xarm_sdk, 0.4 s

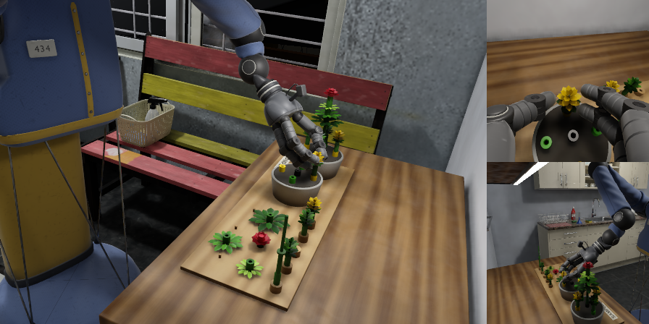R 786 283 131, 79 2 -62, 3 -100 1, 33, tips 0 -29 176, 15 27 179, -15 26 178. Base. Camera 1231 -528 571, -56 69 -46, 75 66 8
arm.set_servo_cartesian([786.1, 282.8, 130.5, 179.1, -51.8, 2.4])
arm.set_gripper_position(183)
arm.move_thumb(0.0, -28.5, 176.5)
arm.move_index(15.2, 27.3, 178.8)
arm.move_middle(-15.2, 26.1, 178.3)
base.move(0.0, 0.0, 0.0)

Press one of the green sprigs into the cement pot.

arm.set_servo_cartesian([784.1, 282.7, 140.2, 179.0, -51.8, 2.5])
arm.set_gripper_position(234)
arm.move_thumb(0.0, -32.9, 176.1)
arm.move_index(15.2, 31.6, 178.3)
arm.move_middle(-15.2, 32.0, 178.0)
base.move(0.1, 0.0, 0.0)
